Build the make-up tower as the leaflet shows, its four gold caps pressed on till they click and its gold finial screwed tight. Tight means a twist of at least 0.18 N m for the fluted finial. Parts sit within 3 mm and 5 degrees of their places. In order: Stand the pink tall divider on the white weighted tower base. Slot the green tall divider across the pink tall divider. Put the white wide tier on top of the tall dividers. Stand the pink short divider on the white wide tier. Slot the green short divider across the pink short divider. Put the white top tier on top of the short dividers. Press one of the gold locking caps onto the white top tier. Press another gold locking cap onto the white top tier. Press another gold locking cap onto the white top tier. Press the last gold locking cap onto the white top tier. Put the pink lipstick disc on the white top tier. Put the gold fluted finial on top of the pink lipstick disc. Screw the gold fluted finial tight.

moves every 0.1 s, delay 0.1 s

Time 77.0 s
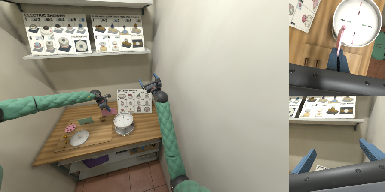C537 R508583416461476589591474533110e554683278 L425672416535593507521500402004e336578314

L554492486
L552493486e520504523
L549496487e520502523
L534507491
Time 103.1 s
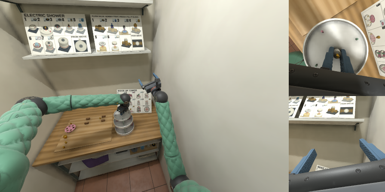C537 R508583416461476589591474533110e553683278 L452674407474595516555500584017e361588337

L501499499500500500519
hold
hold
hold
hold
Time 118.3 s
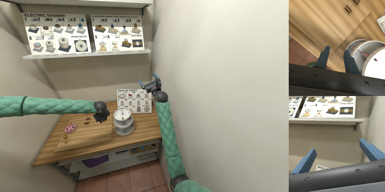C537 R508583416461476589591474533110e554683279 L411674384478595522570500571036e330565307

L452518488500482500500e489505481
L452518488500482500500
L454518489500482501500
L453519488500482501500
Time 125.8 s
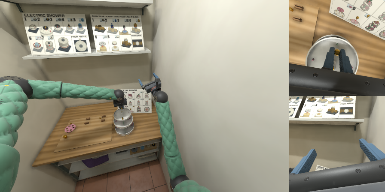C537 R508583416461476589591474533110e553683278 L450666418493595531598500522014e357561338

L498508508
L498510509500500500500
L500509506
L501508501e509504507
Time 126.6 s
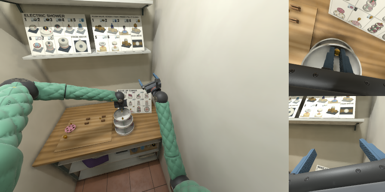C537 R508584416461476589591474533110e553683278 L449674422493595531598500522014e360565340

hold
L501501499
L501503498
L501504498
L500506498
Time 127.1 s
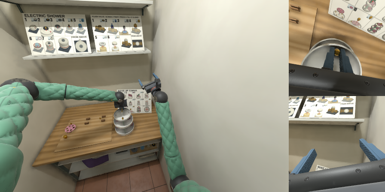C537 R508584416461476589591473533110e553683278 L449674422493595531598500522014e360565340

hold
hold
L500504499
L500502499
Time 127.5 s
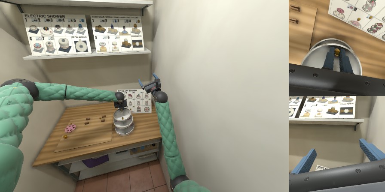C537 R508584417461476589591473533110e553683279 L449674423493595532598500522014e360565341

L500500498
L500499498
L501499499
hold
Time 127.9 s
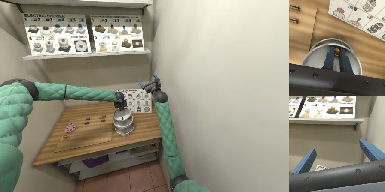C537 R508584416461476589591474533110e553683278 L449674422493595531598500522014e360565340

hold
hold
L501499499500500500514
L501499499500500500509
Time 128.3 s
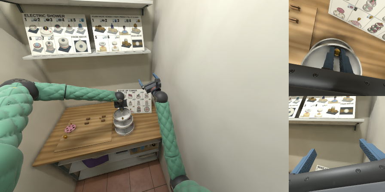C537 R508583416461476589591474533110e553683278 L449674422493595531598500522014e360565340

hold
hold
hold
hold
hold
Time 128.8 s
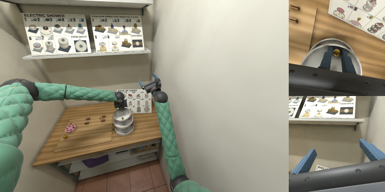C537 R508583416461476589591474533110e553683278 L449674422493595531598500522023e360565340

hold
L500485498
L497473498500500500507
L481474498500498500500e490489492
L464483497500497500511e482492485
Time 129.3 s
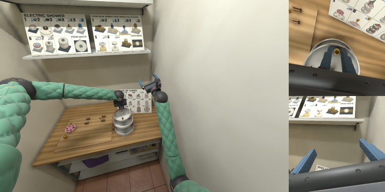C537 R508584416461476589591474533110e553683278 L449669422493595531598500522023e358563338

L452493496500496500500e478497481
L450503495500496501500
L450508498501495501500
L452513497501495500500
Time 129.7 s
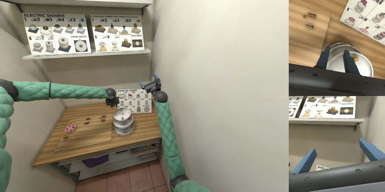C537 R508583416461476589591473533110e553683278 L430665422491595531596500527034e347560329

L452516497501496500500e484508482
L452516496501496501505e488507486
L452515496500496501500e488507485
L451515496500496501500e490509487
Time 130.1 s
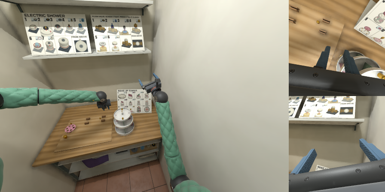C537 R508583416461476589591473533110e554683278 L409672421489594531594500533037e339562320

L451515497501496501497e492507489
L453516496501496500500e493509490
L452516496501496500500e492509488
L451516497501495501500e495509492
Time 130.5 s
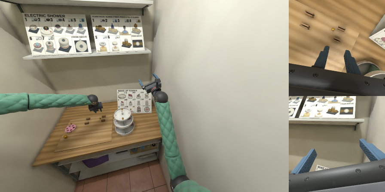C537 R508584416461476589591473533110e554683278 L388680421487594531592500539038e333565312

L452515497501496501500e496509493
L453515497501496500500e497509494
L451516496501496500500e498509496
L452515496501496501500e499508497
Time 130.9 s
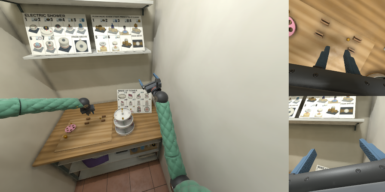C537 R509584416461476589591473533110e555683278 L367688420485594531589500545036e329568305

L453515496500496501500e501509500
L452514496500495501500e502510502
L451515497501495501500e503510503
L453515496501496500500
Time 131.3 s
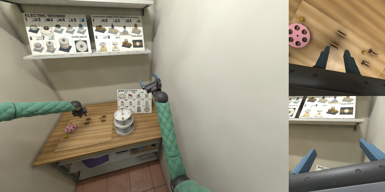C537 R509584416461476589591473533110e555683278 L343696420482594530586500551036e327571302

L451515496501496500500
L453515496501496501500
L454514496501496501500
L455513496501496501500e509515512
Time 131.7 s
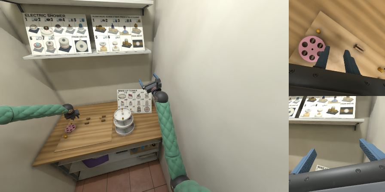C537 R509584416461476589591473533110e555683278 L324704419480593530583500556036e327574301

L461512496501497501500e510515514
L470508498501498501500
L484503498
L496499498500499500500
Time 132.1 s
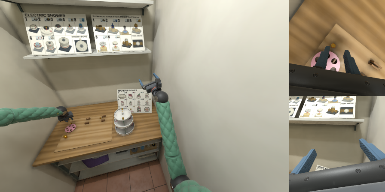C537 R509583416461476589591473533110e555683278 L306709418478593530580500560036e329578302

hold
hold
L500507500500500501495
L499518501500500501491
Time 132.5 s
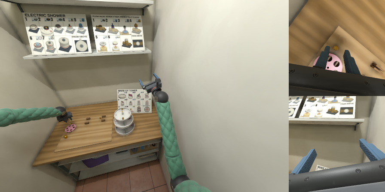C537 R509583416461476589591474533110e555683278 L305710418478593530580500560036e329578302

L500524501
L499525500
L500520499
L501512498
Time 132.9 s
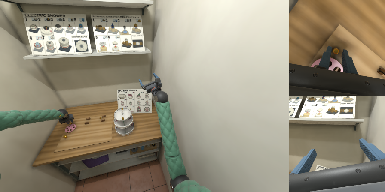C537 R509584416461476589591473533110e555683278 L304720420478593529580500560027e333585307

L502504498
hold
hold
L502497498500500500473
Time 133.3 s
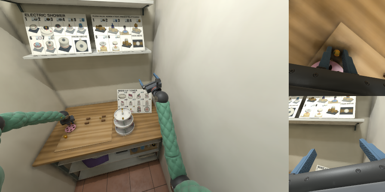C537 R509583416461476589591473533110e555683278 L304725419477593530580500560027e335588308

hold
hold
hold
hold
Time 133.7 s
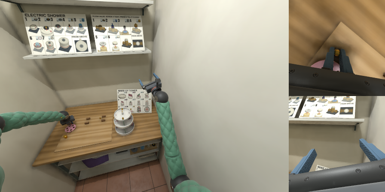C537 R509583416461476589591473533110e555683278 L304725419478593529580500560014e335588309

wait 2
L501496498
hold
L502496499
L502496499
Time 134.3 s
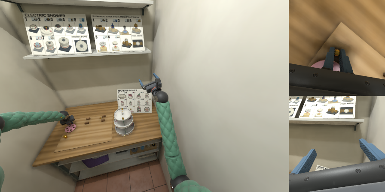C537 R509583416461476589591473533110e555683278 L304724419478593530580500560014e335588308

hold
hold
L501484498
L503469498
L511458498500503500500e492481494
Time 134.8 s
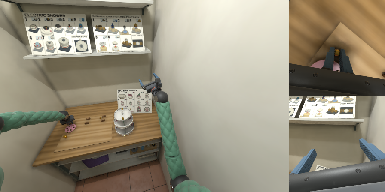C537 R509583416461476589591473533110e555683278 L304722420477593530580500560014e334587307

L523456498500508500500e491479492
L536464497500513500500e493484493
L547474498500516500500
L552480498500517500500
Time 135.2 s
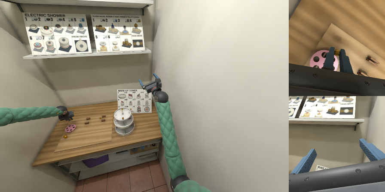C537 R509583416461476589591473533110e555683278 L313706419481593532586500551014e327575300

L554481498499519500500
L553480498499519499500
L553480497500518499500e501494503
L552480497500518499500e503494507
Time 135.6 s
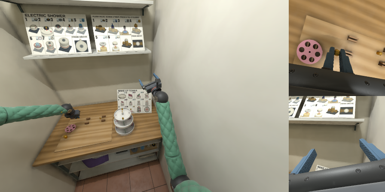C537 R509584417461476589591474533110e555683278 L335698419490593536597501526014e324572296

L554479497500519500500e504497509
L552480496500518500500e504497508
L553480497500518499500e505498510
L553479497500518499500e506497512
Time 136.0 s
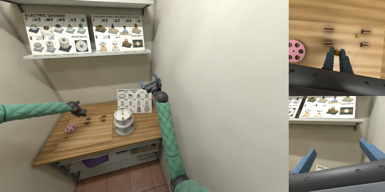C537 R509583416461476589591474533110e555683278 L357690417500593538600501499014e324568296

L552481497499518500500e508498515
L553480497500519500500e509498517
L553481496500518500500e509497517
L553480496500518500500e510498518
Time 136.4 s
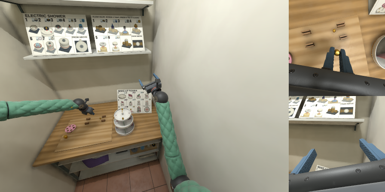C537 R509584416461476589591473533110e555683278 L382682416511593536595501469014e326566300

L551480496499518500500e510497518
L552479496500519499500e513497522
L553480496500518499500e514498523
L552479496500518500500e515497524
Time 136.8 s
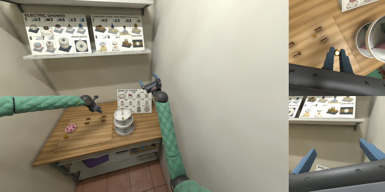C537 R509584416461476589591474533110e555683278 L401674415519593532585500447014e328564304

L553481495500519500500e517498526
L552480496500518500500e518496527
L553480496499518500500
L551481495499518500500
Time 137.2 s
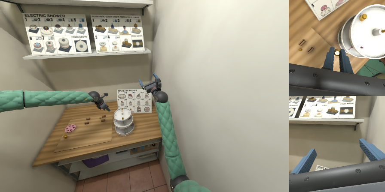C537 R508583416461476589591473533110e554683278 L424666413527593525567501426014e333561312

L552481495500519499500
L552484495500519499500e524500529
L551487495500518500500e527499531
L551496495500518500500e530503533
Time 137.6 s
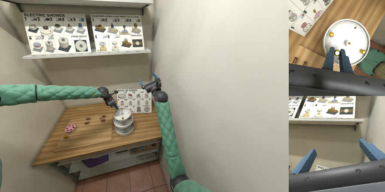C537 R508583416461476589591474533110e554682278 L448659411534593515541500409014e344559325

L547507495500516500500e532510532
L530516497500510500500e523515522
L513520498e514514513
L502514498501501500500
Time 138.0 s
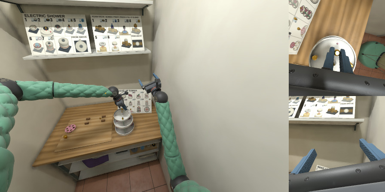C537 R508584416461476589591474533110e553683278 L463662410536593508523500403014e351561333

L500502499
L501498498500500500500
hold
hold
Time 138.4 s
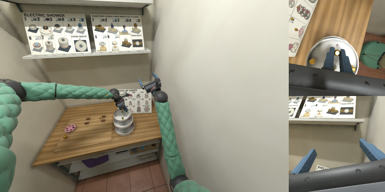C537 R508583416461476589591473533110e554683278 L464665409536593508522500402014e353562334

hold
hold
L500499499
hold
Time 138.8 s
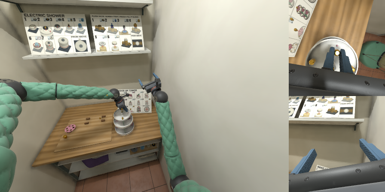C537 R508583416461476589591474533110e553683278 L464665410536593508522500403014e353562334

L500499498
hold
hold
hold
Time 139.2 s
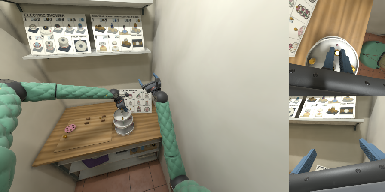C537 R508583416461476589591473533110e554683278 L464666410536593508522500403014e353562334

L505501500
L508505501500501500500
L511508501
L511509501
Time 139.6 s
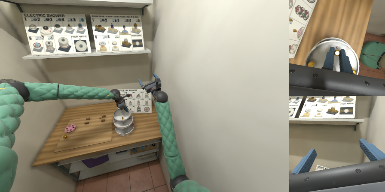C537 R508583416461476589591474533110e554683278 L466668410536593508521500402014e355564336

L508509500
L504508499
L501506498
L500504498
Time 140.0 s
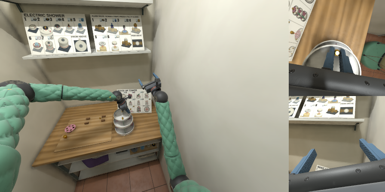C537 R508583416461476589591474533110e553683278 L468672411536593508521500402014e357566337

L501502498
hold
hold
hold
hold
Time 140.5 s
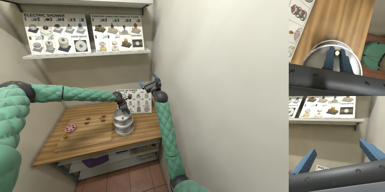C537 R508583416461476589591474533110e553683278 L468673411536593508521500402014e357567337

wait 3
L501498498
hold
hold
L501500499
L501502498
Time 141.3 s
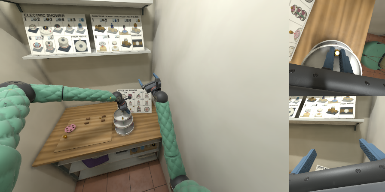C537 R508583416461476589591474533110e553683278 L468673410536593508521500402014e357567337

L501504498
L500505498
L500505499
hold
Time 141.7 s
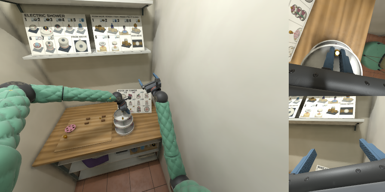C537 R508583416461476589591473533110e553683278 L468674411537593508521500402014e357567338

L501503498
L501501498
L501499498
L501498498
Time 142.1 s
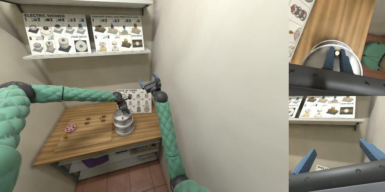C537 R508583417461476589591473533110e553683279 L468674411536593508521500402014e357567338

hold
hold
L501497498
L501496498
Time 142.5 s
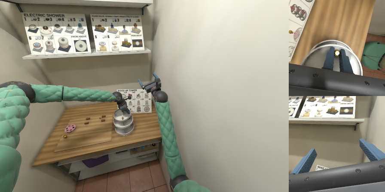C537 R508583416461476589591474533110e553683278 L468674410536593508521500402014e357567337

L501496499
L501496499
hold
hold
